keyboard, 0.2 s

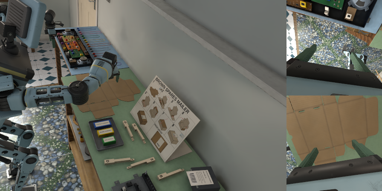R -107 888 1257, -1 97 22, 89 -9 45, 110. L -581 854 1644, 0 100 0, 46 0 -89, 110. Base. Camera 1017, 8 61 79, 99 -14 0

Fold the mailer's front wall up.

R> a13 s7 k2 j4
